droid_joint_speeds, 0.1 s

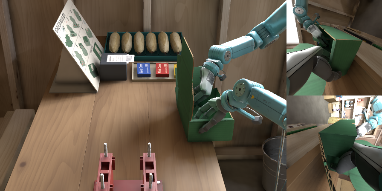R joints 25 35 -45 104 47 -35 -70, 496 -101 24, 73 6 -68, -6 100 1, 0, tips 12 40 122, 21 52 125, 4 51 124. L joints 54 44 -79 113 31 -43 -21, 476 100 50, 61 10 -78, -7 99 8, 31, tips 16 -25 123, 21 -68 125, 4 -75 125. Torso joints 353. Base. Camera 668 1201 772, -1 -88 -48, -100 0 0

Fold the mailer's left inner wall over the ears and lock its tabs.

[0.00, 0.00, 0.00, 0.00, 0.00, 0.00, 0.00, 1.00, 0.000, 0.000, 0.000, 0.000, 0.000, 0.000, 0.000, 0.000, 0.000, -0.16, 0.01, 0.05, 0.07, -0.50, -0.03, 0.07, 0.82, 0.000, -0.034, -0.001, 0.001, 0.015, 0.001, 0.000, 0.021, 0.001, 0.000, 0.000, 0.000, 0.00]
